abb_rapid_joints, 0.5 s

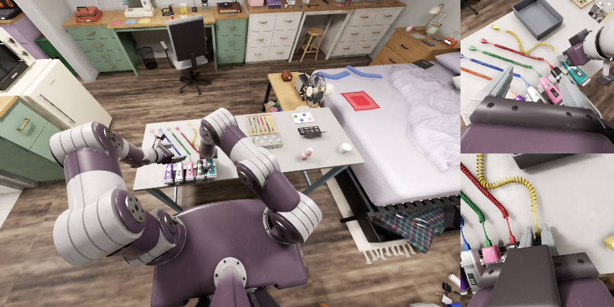R joints -34 68 -2 97 74 -11 -40, 491 56 841, 38 3 -92, -1 -100 -4, 19. L joints 23 4 68 86 93 37 23, 460 211 975, 53 -43 -73, -71 -69 -11, 94. Torso joints 781. Camera 10 -7 1642, 52 -7 -85, -13 -99 0
T_ROB_R: MoveAbsJ [-34.4,67.8,-1.9,97.2,74.0,-11.2,-39.9], vmax, fine, tool0;
T_ROB_R: g_MoveTo 19.5;
T_ROB_L: MoveAbsJ [22.5,3.6,68.3,86.4,93.3,36.8,23.1], vmax, fine, tool0;
T_ROB_L: g_MoveTo 94.0;
Set_torso [780.6];

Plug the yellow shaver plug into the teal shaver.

T_ROB_R: MoveAbsJ [-34.3,67.3,-2.6,98.0,75.6,-11.2,-41.6], vmax, fine, tool0;
T_ROB_R: g_MoveTo 25.9;
T_ROB_L: MoveAbsJ [22.6,3.5,68.4,86.5,93.4,36.8,23.1], vmax, fine, tool0;
